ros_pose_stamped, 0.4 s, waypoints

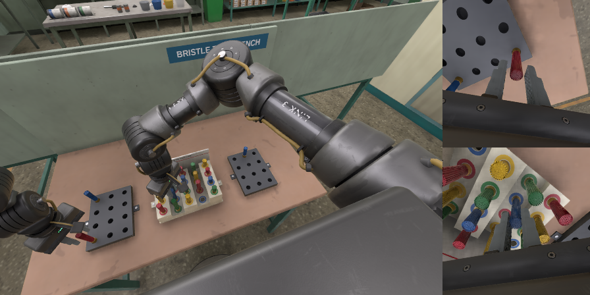R 427 51 105, 0 0 -100, -75 67 0, 16. L 381 342 98, 0 0 -100, -77 64 0, 27. Base. Camera 120 -25 687, 58 -21 -78, -34 -94 0
right_pose: {position: {x: 0.4265, y: 0.0513, z: 0.1050}, orientation: {x: -0.409, y: 0.913, z: 0.000, w: 0.003}}
right_gripper: {position: 0.0156}
left_pose: {position: {x: 0.3808, y: 0.3423, z: 0.0985}, orientation: {x: -0.424, y: 0.906, z: 0.001, w: 0.002}}
left_gripper: {position: 0.0274}
base: {forward: 0.0000, left: 0.0000, turn_left: 0.000}

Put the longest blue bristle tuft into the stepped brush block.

right_pose: {position: {x: 0.4264, y: 0.0506, z: 0.1049}, orientation: {x: -0.409, y: 0.913, z: 0.002, w: -0.001}}
right_gripper: {position: 0.0000}
left_pose: {position: {x: 0.3810, y: 0.3425, z: 0.0963}, orientation: {x: -0.424, y: 0.906, z: 0.002, w: 0.001}}
base: {forward: 0.0001, left: 0.0000, turn_left: 0.000}
